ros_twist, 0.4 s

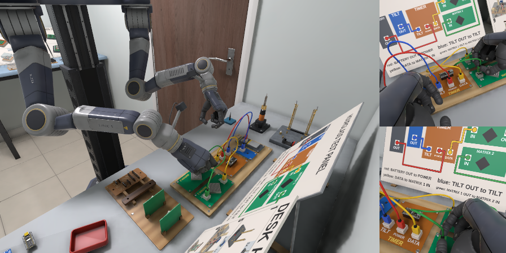R 627 40 45, 2 56 -83, 100 2 4, 0, tips 18 36 106, 19 54 108, 7 45 63, -10 43 56, -22 42 51. L 533 166 91, -1 -39 -92, -100 1 0, 11, tips 18 -29 107, 18 -65 108, 6 -44 74, -10 -40 66, -22 -39 60. Base. Camera 913 -362 491, -57 63 -53, 74 68 1

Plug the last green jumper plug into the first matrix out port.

right_twist: {linear: {x: -0.005, y: 0.005, z: -0.025}, angular: {x: -0.13, y: -0.01, z: 0.18}}
right_gripper: {position: 0.000}
right_thumb: {thumb_x: 0.002, thumb_y: 0.002, thumb_z: -0.003}
right_index: {index_x: 0.002, index_y: -0.001, index_z: 0.002}
right_middle: {middle_x: 0.000, middle_y: 0.000, middle_z: 0.000}
right_ring: {ring_x: 0.000, ring_y: 0.000, ring_z: 0.000}
right_little: {little_x: 0.000, little_y: 0.000, little_z: 0.000}
left_twist: {linear: {x: -0.001, y: 0.000, z: 0.000}, angular: {x: 0.00, y: 0.00, z: 0.00}}
left_gripper: {position: 0.011}
left_thumb: {thumb_x: 0.000, thumb_y: 0.000, thumb_z: 0.000}
left_index: {index_x: 0.000, index_y: 0.000, index_z: 0.000}
left_middle: {middle_x: 0.000, middle_y: 0.000, middle_z: 0.000}
left_ring: {ring_x: 0.000, ring_y: 0.000, ring_z: 0.000}
left_little: {little_x: 0.000, little_y: 0.000, little_z: 0.000}
cmd_vel: {linear: {x: 0.000, y: 0.000}, angular: {z: 0.000}}
